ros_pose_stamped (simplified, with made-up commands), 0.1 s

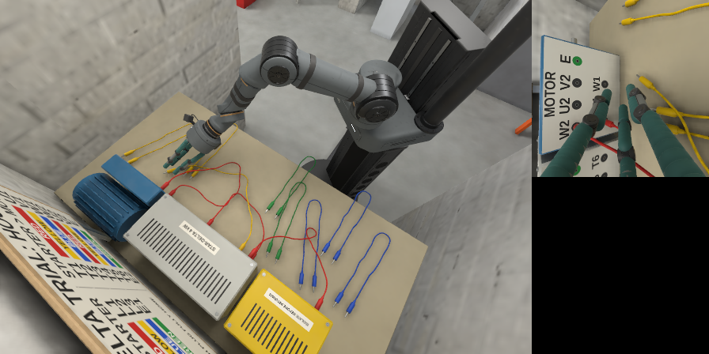R 786 38 75, 81 16 -57, -11 -91 -41, 30. Base. Camera 586 518 831, -13 -43 -90, -97 25 3
pose: {position: {x: 0.7860, y: 0.0380, z: 0.0755}, orientation: {x: -0.874, y: 0.144, z: -0.434, w: 0.162}}
gripper: {position: 0.0298}
base: {forward: 0.0000, left: 0.0000, turn_left: 0.000}

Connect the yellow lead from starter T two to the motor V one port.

pose: {position: {x: 0.7866, y: 0.0353, z: 0.0713}, orientation: {x: -0.875, y: 0.147, z: -0.433, w: 0.161}}
